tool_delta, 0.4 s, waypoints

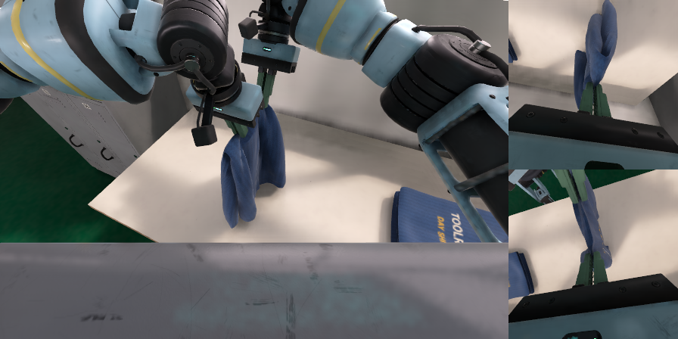R 18 269 415, -16 93 -33, -90 0 43, 4. L -29 270 314, 16 93 33, -91 1 42, 4. Base. Head 0 52. Camera 1432, 0 79 62, 100 0 0

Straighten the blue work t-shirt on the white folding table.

R505500474500500500502 L488499478500500500502 B500500500
